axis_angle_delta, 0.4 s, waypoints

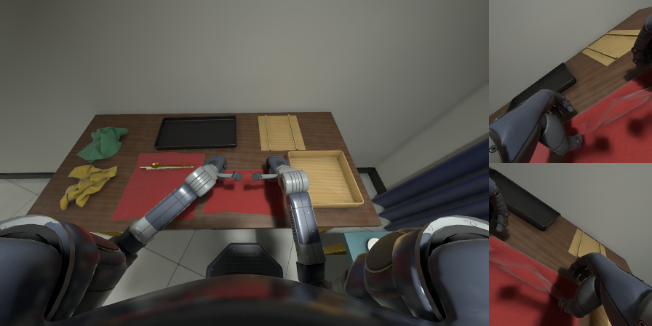R 449 -106 58, 12 10 -99, 99 0 13, 48, tips 15 16 124, 21 78 125, 4 79 126, -13 79 122, -28 81 110. L 449 92 58, 12 -10 -99, -99 0 -12, 47, tips 15 -16 124, 21 -78 125, 4 -79 125, -13 -79 122, -28 -81 110. Base. Head 0 57. Camera 102 1 675, 54 0 -84, 0 -100 0

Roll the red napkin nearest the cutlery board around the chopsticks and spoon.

right position: 1.1 -0.1 0.9; rotation: -0.02 1.00 -0.02 6.7; gripper: 6.2; thumb: 0.0 -0.8 0.0; index: 0.0 0.7 0.0; middle: 0.0 0.7 0.0; ring: 0.0 0.7 0.0; little: 0.1 0.6 0.0
left position: 1.1 -0.1 0.9; rotation: -0.01 1.00 -0.01 6.2; gripper: 6.2; thumb: 0.0 0.8 0.0; index: 0.0 -0.7 0.0; middle: 0.0 -0.7 0.0; ring: 0.0 -0.7 0.0; little: 0.0 -0.6 0.0
base: 0.0 0.0 0.0
